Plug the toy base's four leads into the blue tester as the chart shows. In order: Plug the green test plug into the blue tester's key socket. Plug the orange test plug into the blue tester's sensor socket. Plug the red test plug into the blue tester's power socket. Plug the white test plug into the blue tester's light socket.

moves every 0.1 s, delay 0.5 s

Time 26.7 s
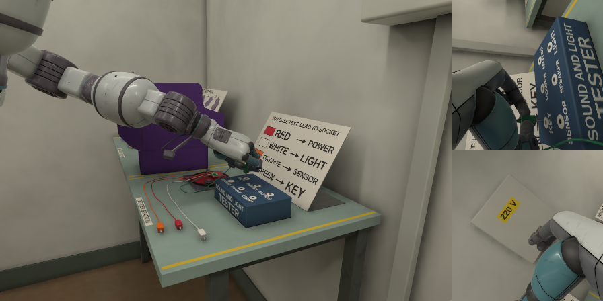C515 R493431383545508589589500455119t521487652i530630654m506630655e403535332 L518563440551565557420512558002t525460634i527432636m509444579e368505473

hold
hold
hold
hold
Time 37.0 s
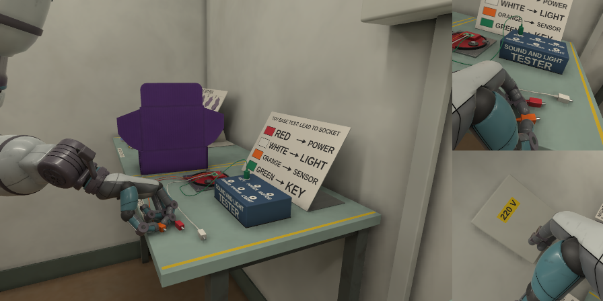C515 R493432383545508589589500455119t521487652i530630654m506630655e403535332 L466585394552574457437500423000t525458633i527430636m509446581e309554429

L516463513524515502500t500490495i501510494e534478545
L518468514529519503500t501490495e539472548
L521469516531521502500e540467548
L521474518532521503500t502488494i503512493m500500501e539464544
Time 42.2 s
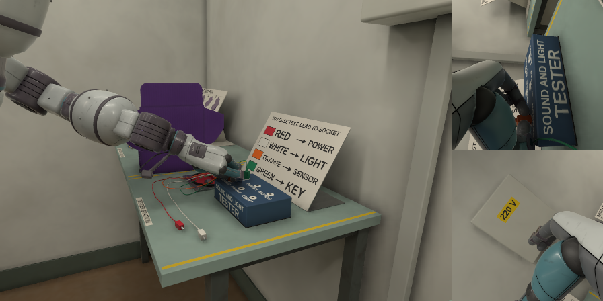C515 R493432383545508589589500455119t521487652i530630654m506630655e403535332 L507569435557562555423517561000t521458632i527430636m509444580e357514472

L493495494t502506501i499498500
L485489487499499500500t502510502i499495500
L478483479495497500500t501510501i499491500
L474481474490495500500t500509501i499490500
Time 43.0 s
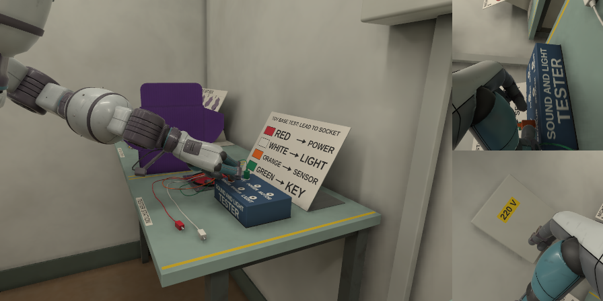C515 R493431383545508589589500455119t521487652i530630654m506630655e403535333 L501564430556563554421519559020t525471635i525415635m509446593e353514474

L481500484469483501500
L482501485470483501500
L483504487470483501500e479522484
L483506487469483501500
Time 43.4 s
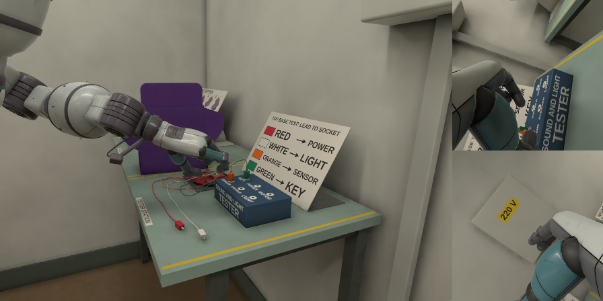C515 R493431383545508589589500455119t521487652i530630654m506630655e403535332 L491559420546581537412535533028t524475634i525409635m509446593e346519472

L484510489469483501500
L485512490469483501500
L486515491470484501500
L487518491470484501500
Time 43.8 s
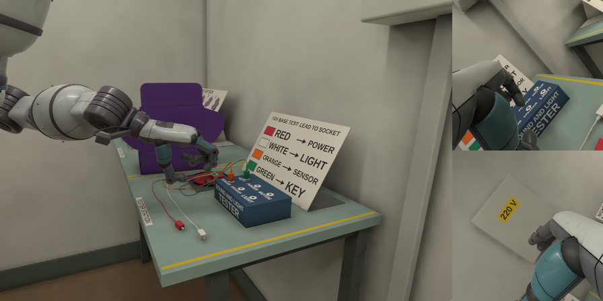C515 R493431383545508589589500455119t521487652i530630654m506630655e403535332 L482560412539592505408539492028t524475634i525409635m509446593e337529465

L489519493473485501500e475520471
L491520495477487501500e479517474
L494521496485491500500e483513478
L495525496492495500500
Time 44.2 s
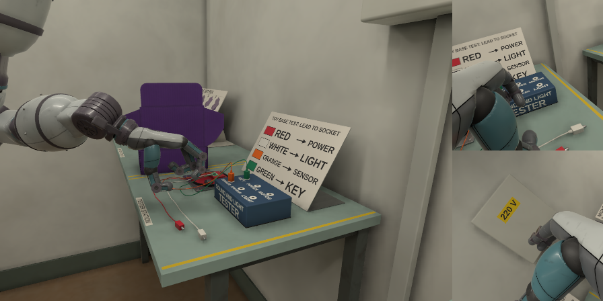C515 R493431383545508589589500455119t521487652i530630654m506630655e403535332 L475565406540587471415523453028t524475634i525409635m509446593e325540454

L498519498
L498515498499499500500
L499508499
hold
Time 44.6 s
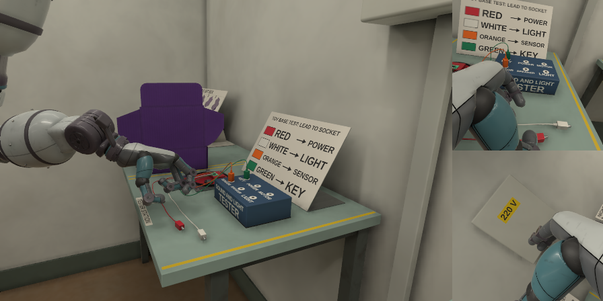C515 R493432383545509589589500455119t521487652i530630654m506630655e403535332 L471573402546574451425502433028t524475634i525409635m509446593e316547443

L500500500
hold
L501500499t500498499i500502500
L504501496t500494499i500505500
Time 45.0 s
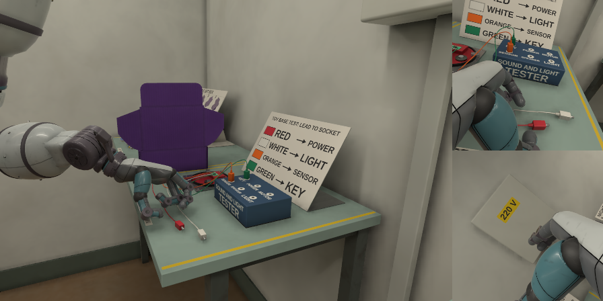C515 R493432383545508589589500455119t521487652i530630654m506630655e403535332 L471579402547572449427500432028t524475634i525409635m509446593e313549439

L508502492
L510506489501500500500t500496500i501505500
L511509490501499500500i501505500
L507511494t500499500i501505500
L502510497t500498500i500505500
L500508500t500497500i500505500
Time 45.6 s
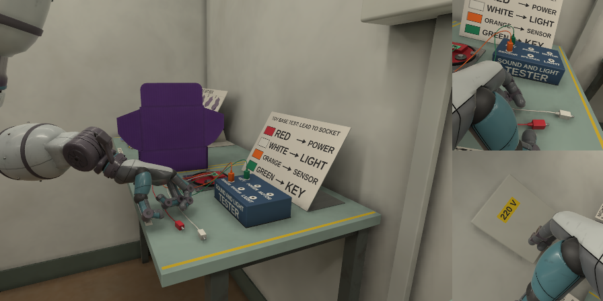C515 R493432383545508589589500455119t521487652i530630654m506630655e403535332 L472580401547572450427500432022t524471633i525412635m509446593e315550438

L500505500t500497500i500505500
Lt500496500i501505500
Li501505500
Lt499496500i500505500
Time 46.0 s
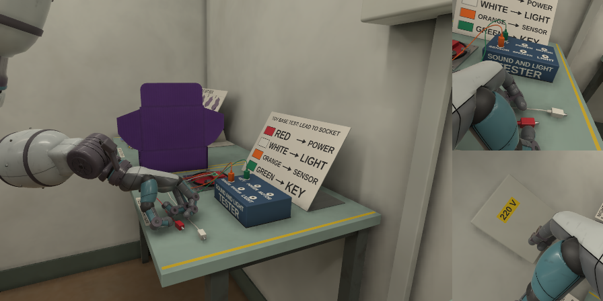C515 R493432383545508589589500455119t521487652i530630654m506630655e403535332 L476583397547573450427501431016t524468633i526418635m509446593e318552433

Lt499496500i500505500
Lt499496500i500505500
Lt499496500i500505500
L500502500t499500500i500501500
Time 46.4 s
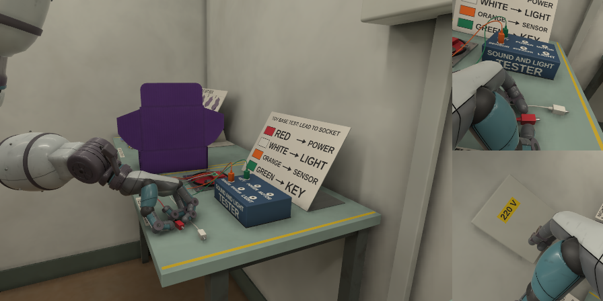C515 R493432383545508589589500455119t521487652i530630654m506630655e403535332 L476585397548573451427501431009t525465633i527424635m509446593e318552433

Lt500492497i501507496m500500498
Lt501484493i503514492m500501496
Lt502479490i504518489
Lm500500496
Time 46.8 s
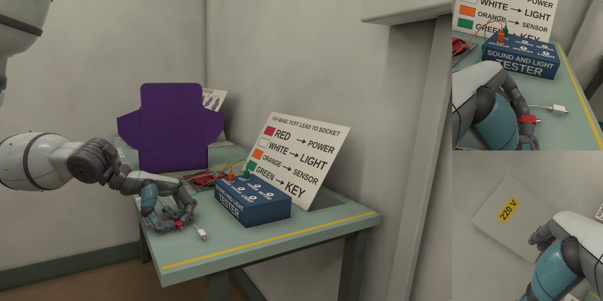C515 R493432383545508589589500455119t521487652i530630654m506630655e403535332 L476585397548573451427501431003t525461633i527430636m509446593e318552433

Li503518489m500500496
Lm500500496
Lt501480490m500500496
hold
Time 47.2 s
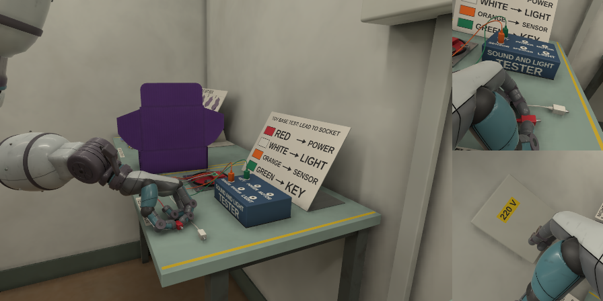C515 R493432383545508589589500455119t521487652i530630654m506630655e403535332 L476585397548573451427501431001t525460633i528432635m509446591e318552433

Lm500500496
L500500500
L501490501m500500496e503497507
L503477502501501500500
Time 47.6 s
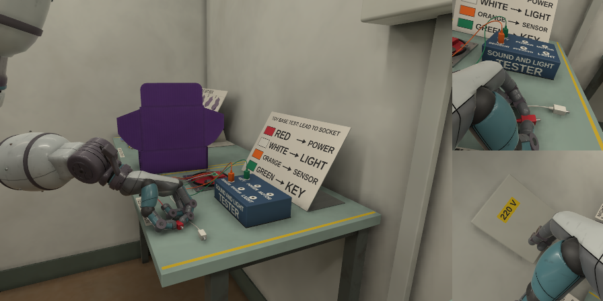C515 R493432383545508589589500455119t521487652i530630654m506630655e403535332 L476585397548573451427501431000t525459633i527432635m509446586e318552433

L509466504509505500500t502481491i504518490m500499497
L514462507517509500500t501483492i503516491
L519463508525514500500t502481491i504518490m500499499
L522467509530517501500t502480490i504519488e541471540
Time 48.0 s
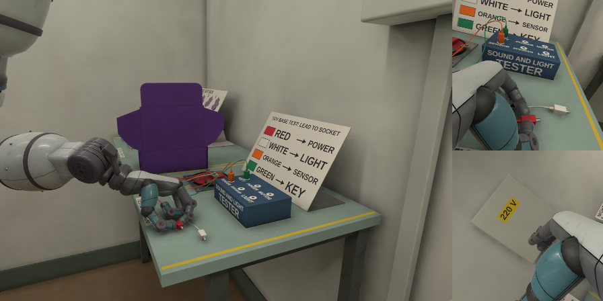C515 R493432383545508589589500455119t521487652i530630654m506630655e403535332 L476585397547573451427500431000t525459633i527432636m509446582e318552434

L524471511532518501500t502480489e543468538
L526474513532518500500e542467533
L527477513532518500500e540466528
L528478514532518500500e539466524
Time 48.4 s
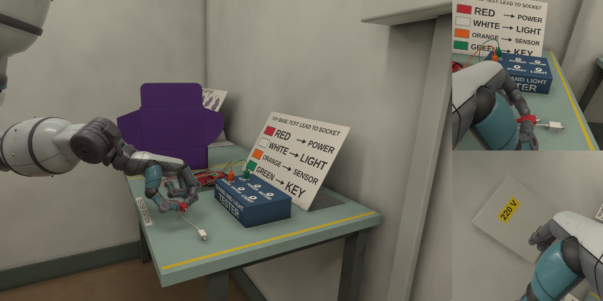C515 R493431383545508589589500455119t521487652i530630654m506630655e403535333 L480570400544581460421513440001t525459634i528432636m509445578e329546444

L529482515532518500500e536467520
L529488515532518501500e533468517
L529490515532518500500e530469514
L528494515532518500500e527471512
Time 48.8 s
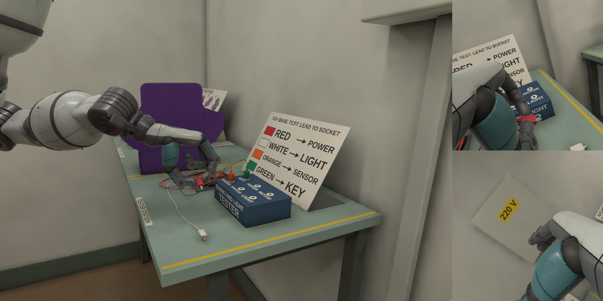C515 R493432383545508589589500455119t521487652i530630654m506630655e403535333 L491558406537593493410535475001t524459634i527432636m509444578e347532458

L526500514532518500500e523474509
L525503515530517500500e521477506
L527510517522513500500e518484501
L527520517514508500500e516493495
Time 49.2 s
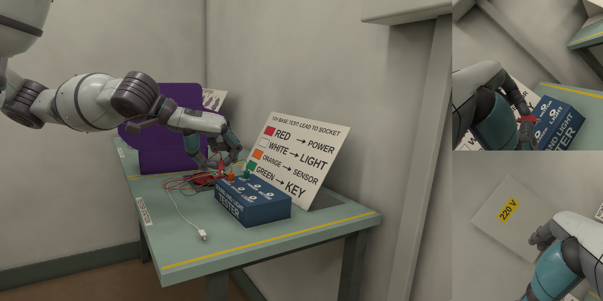C515 R493432383545508589589500455119t521487652i530630654m506630655e403535333 L504551414540587529409536518001t524459634i527432636m509444578e362518466

L521525513506504500500
L513525508
L505521503
L501514500
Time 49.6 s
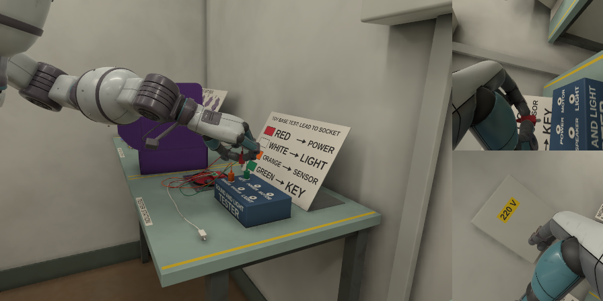C515 R493431383545508589589500455119t521487652i530630654m506630655e403535333 L516550422551566554418519554001t524459634i527432636m509444578e372508468

L499507499t502481490i504518488
Lt502485493i503514491m500500499
Lt501489495i502511494m500499499
Lt501490495i502510494
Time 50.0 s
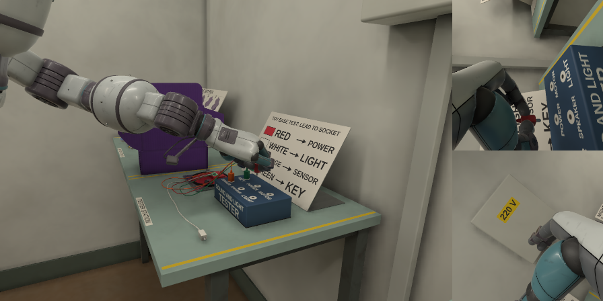C515 R493432383545508589589500455119t521487652i530630654m506630655e403535333 L525560427554562557421513560001t524459634i527432636m509444578e375510464

hold
L500501501499500499500m500501501
L500503501498500498500
L500505501
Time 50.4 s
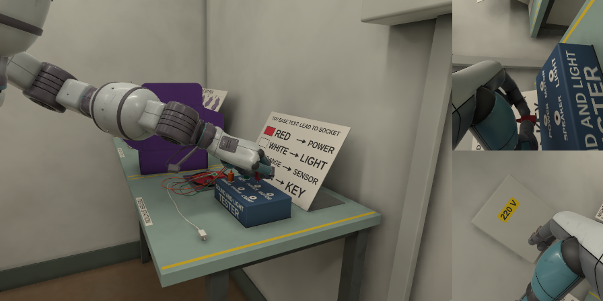C515 R493432383545508589589500455119t521487652i530630654m506630655e403535332 L524563427554562557421514560001t525459634i528432636m509444578e375511463

L500505500
L500505500500500499500
L500505499
L500505500
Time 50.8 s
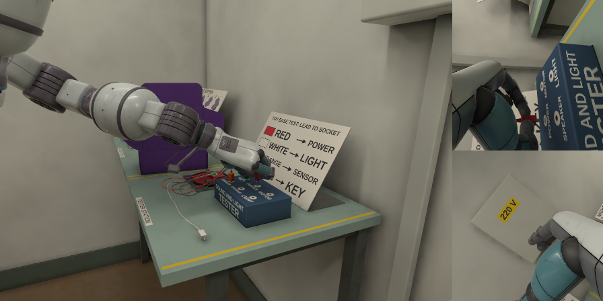C515 R493432383545508589589500455119t521487652i530630654m506630655e403535332 L524563427555562556421515560001t525459634i528432636m509444578e374512463

L500505500t502487494i502512493
L500505500t502485493i502514492
L500505500t502483492i502516490
L500505501t503482491i501517489
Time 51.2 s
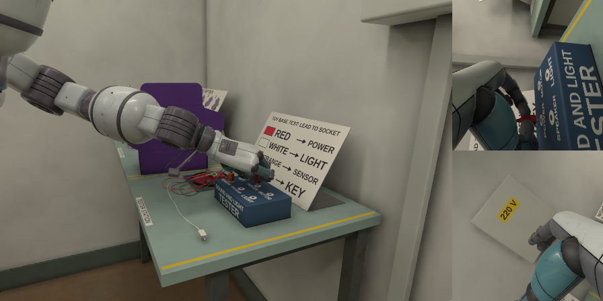C515 R493432383545508589589500455119t521487652i530630654m506630655e403535332 L524565427555562556421517560001t525459634i528432636m509444578e373514462

L501506501t504480490i502519488
L501507501
L501508501
L501507501
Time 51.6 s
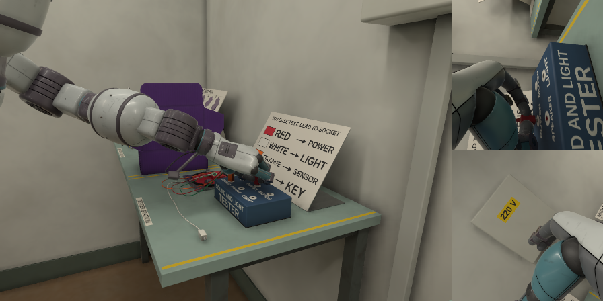C515 R493432383545508589589500455119t521487652i530630654m506630655e403535332 L524566427556562556421517560000t524459633i530432636m509444578e373514462

L501507501
L501509501
hold
L501509501
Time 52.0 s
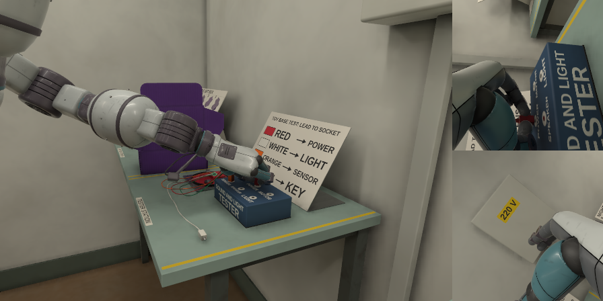C515 R493432383545508589589500455119t521487652i530630654m506630655e403535332 L524568427556562556421517560001t522459633i527432636m509444578e373515461

L501509501
hold
Lt505483493i504517490
L501505501t502493497i501508496
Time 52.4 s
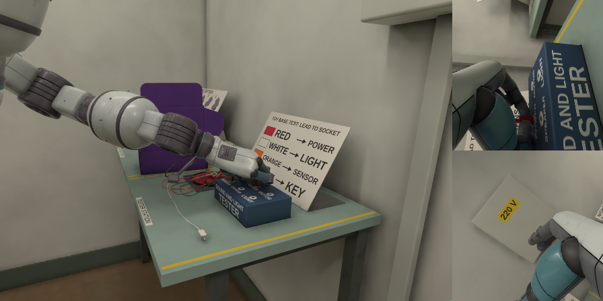C515 R492431383545508589589500455119t521487652i530630654m506630655e403535332 L524568427556562556422517560000t522459633i527431636m509444578e373515461

L501501501t501500500i500501500
L501500501t501501500i500499500
Lt501501500
Lt500501500i500499500
L500499500t500502500i500498500
Lt501506500i499492499m500501503
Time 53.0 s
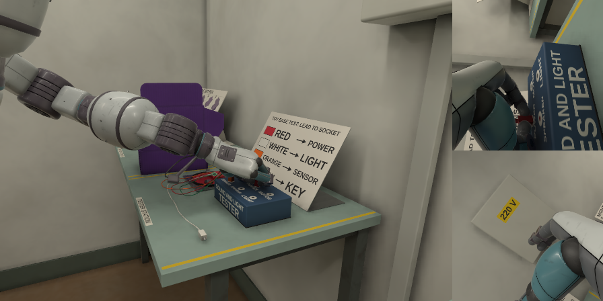C515 R493432383545508589589500455119t521487652i530630654m506630655e403535332 L524569427555562556421517560001t521459633i527431636m509444578e373515461

Lt502506500i499490498m500501507
Lt502503500i499494499m500500507
L499501499i500497500m500500508
L493496494t501504500i499495500m500500507
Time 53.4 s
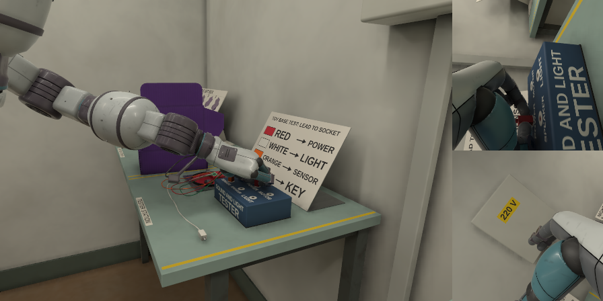C515 R493431383545508589589500455119t521487652i530630654m506630655e403535333 L524568427556562556421517560004t521461633i527430637m509444578e373515461

L486489487t501508501i499492500m500500506e494497507
L478483479495498501500t501510502i499490500
L472481473489495502500t500507502i499492500
L471485474480491503500t500503500
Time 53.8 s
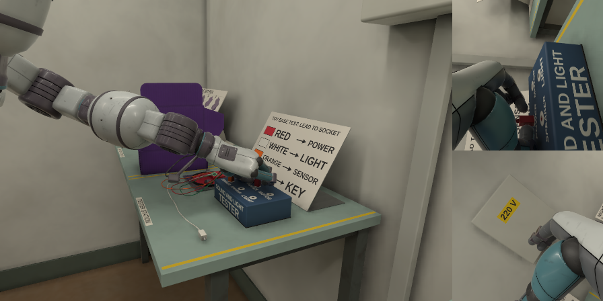C515 R493431383545508589589500455119t521487652i530630654m506630655e403535333 L524568427556562556421517560013t523466633i526421635m509445585e373515461

L474489477470487504500t500499499
L477493480465485505500e483515496
L478497482465484505500t500499499e482516495
L478501484465484505500
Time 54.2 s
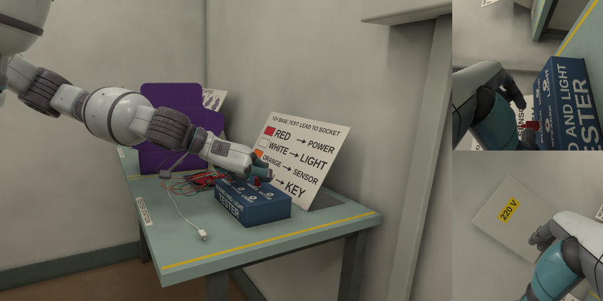C515 R493431383545508589589500455119t521487652i530630654m506630655e403535332 L517562420554565554420519557027t524475634i525411635m509445592e368515464

L478504484465485505500
L479507486465485504500
L480511488465484504500
L481516489465484505500
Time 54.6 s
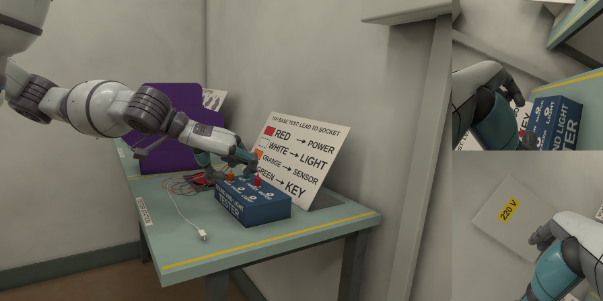C515 R493431383545508589589500455119t521487652i530630654m506630655e403535332 L505558409541587528410534528028t524475634i524408635m509445592e361522463

L483518490466485504500e470523482
L486520492469486504500
L489521494472488503500
L492523495480491502500
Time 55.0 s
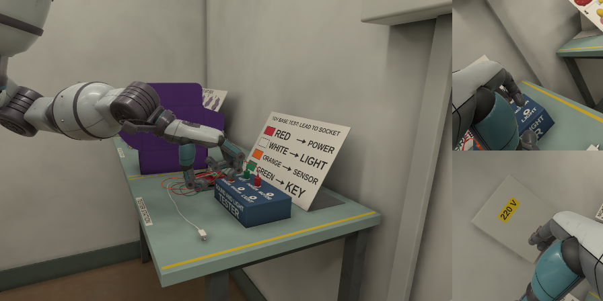C515 R493431383545508589589500455119t521487652i530630654m506630655e403535332 L495561401533594487406531488028t524475633i524408635m509445592e349532457

L493526496489494502500
L495523496495497501500
L498517498
L500509500
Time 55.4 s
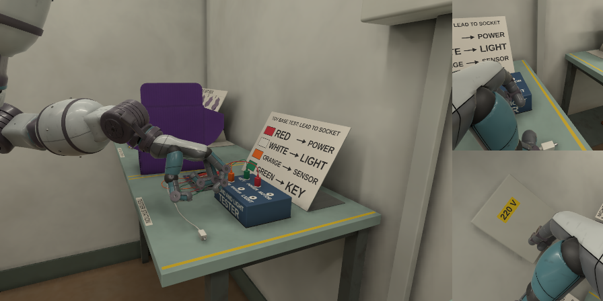C515 R493432383545508589589500455119t521487652i530630654m506630655e403535332 L488568395534580450411510456028t524475633i524408635m509445592e337542449

L499504500500500500500
hold
hold
L503501495t500499500i500501500
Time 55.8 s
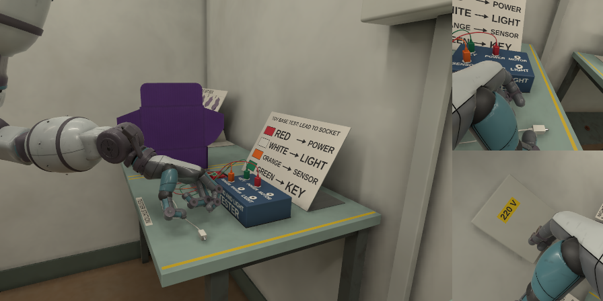C515 R493432383545508589589500455119t521487652i530630654m506630655e403535333 L486578393536571440414500449028t524475633i524408635m509445592e332546444

L506503489t500496500i501505500
L508506486t500495500
L509509486i501505500
L506510490t500497500i500505500
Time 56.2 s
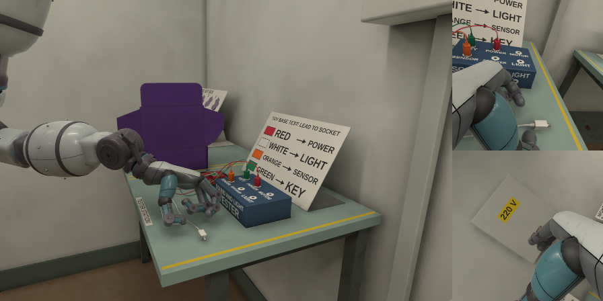C515 R493432383545508589589500455119t521487652i530630654m506630655e403535333 L486579393536571440414500449028t524475633i524408635m509445592e332546443

L502510496t500498500i500505500
L500508500t500498500i500505500
L500505500t500497500i501505500
Lt500497500i501505500
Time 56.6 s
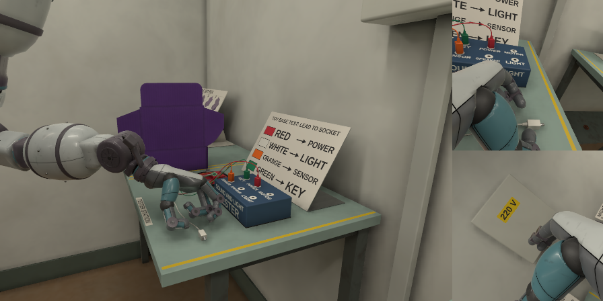C515 R493432383545508589589500455119t521487652i530630654m506630655e403535333 L488581389536571440414500449022t524471633i525413635m509445592e335548439

Lt500497500i501505500
Lt499496500i500505500
Li500505500
Lt499496500i500505500
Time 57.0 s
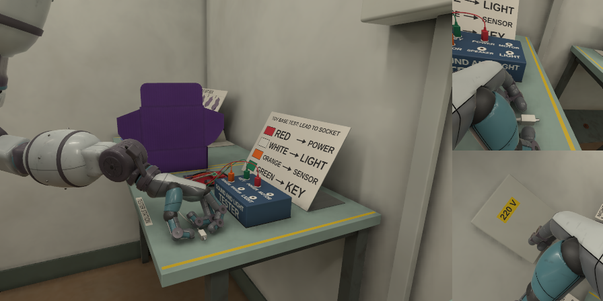C515 R493432383545508589589500455119t521487652i530630654m506630655e403535333 L489585387536571440414500449016t524468633i526419635m509445592e335549437

Lt500496500i501505500
Lt500496500i501505500
Lt499495500i500505500
Lt500495498i501504498
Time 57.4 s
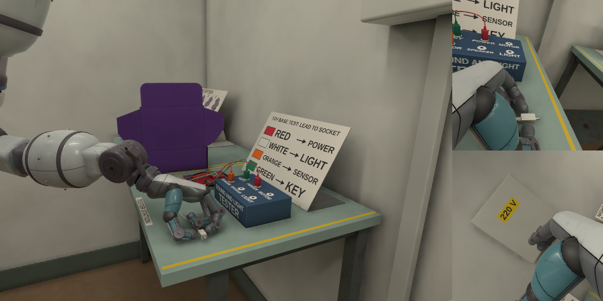C515 R493432383545508589589500455119t521487652i530630654m506630655e403535332 L489585387536571440414500449009t525464633i527425635m509445592e335549437

L500502500t500487494i502512493m500500497
Lt502480490i504518488m500501496
Lt501480490i504519488m500500496
Lm500500496
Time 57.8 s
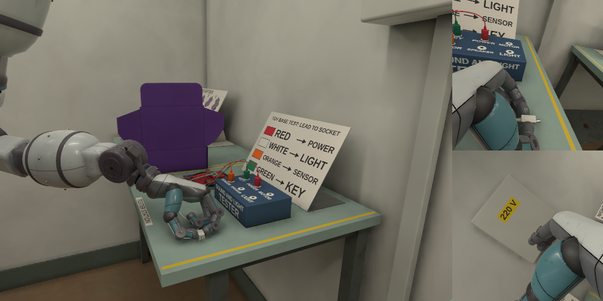C515 R493432383545508589589500455119t521487652i530630654m506630655e403535332 L489585387536571440414500449003t525461634i527431636m509445592e335549437

Lt501480490m500500496
Lm500500496
L501499500m500500496
L501489500e503496507
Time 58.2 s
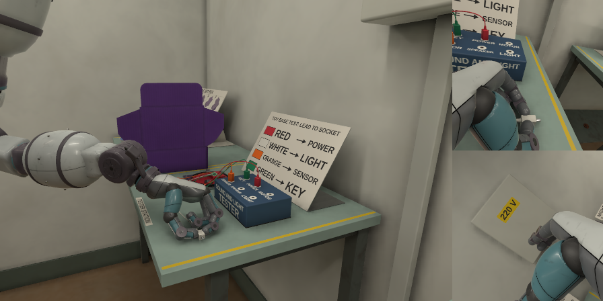C515 R493432383545508589589500455119t521487652i530630654m506630655e403535332 L489585387536571440414500449001t525460633i527432635m509446589e335549437

L503476501501501499500t501481491i503517490m500500496e505493511
L506466503508505498500t500485493i502514492
L508463505516509497500t501483491i503516490m500499497
L511464506524512496500t500485492i499514491
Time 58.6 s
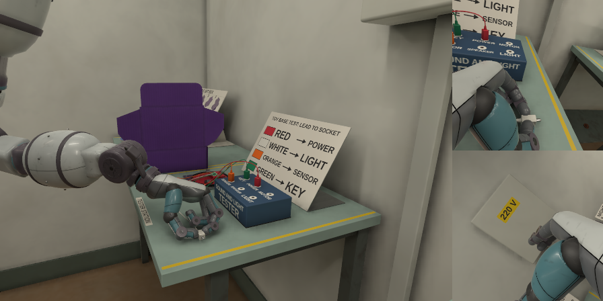C515 R493432383545508589589500455119t521487652i530630654m506630655e403535332 L489585387536571440414500449001t526460633i528432636m509445584e335549437

L513467505529515495500t503483491i497515490
L514470506531517494500t504482491i501518489
L515473508531517494500t504483492i501516490
L516477508531517494500t503487494i501513492m500499499
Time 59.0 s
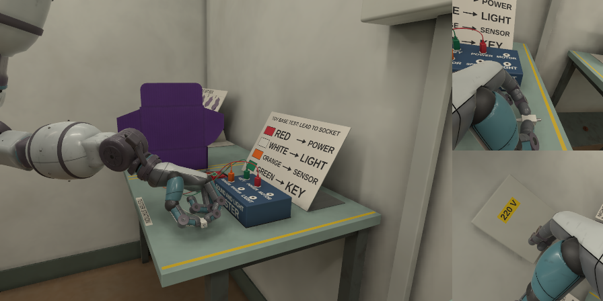C515 R493431383545508589589500455119t521487652i530630654m506630655e403535332 L491574388535576445412507453000t525459634i534433636m509445580e340544443

L517479509531517494500t503490496i501510494e529468523
L517483509530517494500t503491496i502509495e527468521
L517486510530517494500t503489495i502511493e524470517
L517490509531517494500t503487494i503513492e521473513
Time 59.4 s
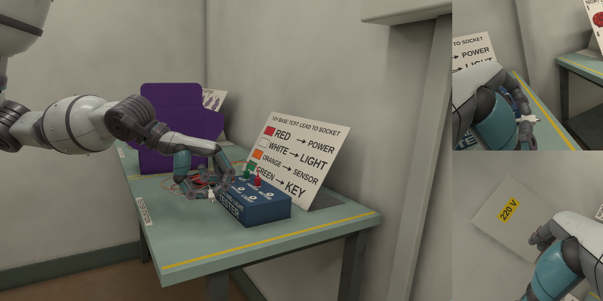C515 R493432383545508589589500455119t521487652i530630654m506630655e403535332 L497561392533591475406529482000t523459633i528432636m509444579e353532454

L517494510531516494500t503485493i503514491m500501501e519475511
L515499509530516494500t504483492i503516490e516477509
L515503510529516494500t503481491i501518489
L517511512523513495500t504480490i503518488
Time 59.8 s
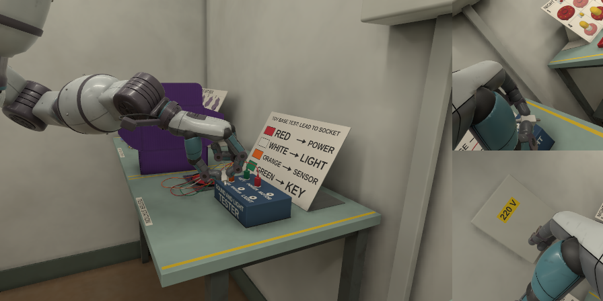C515 R493432383545508589589500455119t521487652i530630654m506630655e403535333 L505552397540591510410537523002t524459634i527432636m509443578e365519463

L517520513515508497500
L513525510508504499500
L509524506
L504520503t504482491i504517489
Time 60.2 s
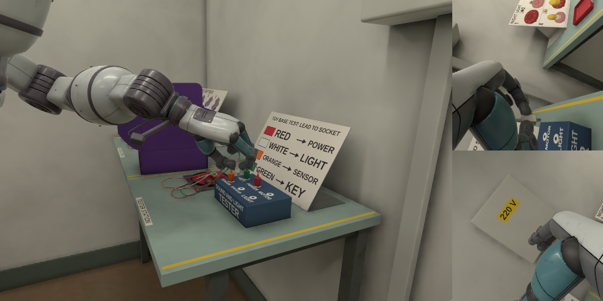C515 R493432383545508589589500455119t521487652i530630654m506630655e403535332 L512549403555575538424526559001t524459633i528432636m509444579e372509467

L500514501t504484492i504515490m500500499
L499507500t503486493i503514491
Lt503490495i502510494m500499499
Lt503491496i502509495
